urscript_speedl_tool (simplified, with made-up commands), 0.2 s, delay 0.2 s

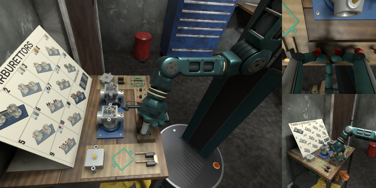R 68 498 313, 0 100 0, 43 0 90, 15, tips 0 -16 136, 14 8 136, -14 8 136. Base. Camera 520, 5 72 69, 100 -8 0

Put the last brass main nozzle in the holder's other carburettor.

speedl(in_tool([0.000, 0.000, 0.000, 0.00, 0.00, 0.00]), a=5)
rq_move(246)
set_thumb([0.000, 0.000, 0.000])
set_index([0.000, 0.000, 0.000])
set_middle([0.000, 0.000, 0.000])
set_base([0.000, 0.000, 0.00])
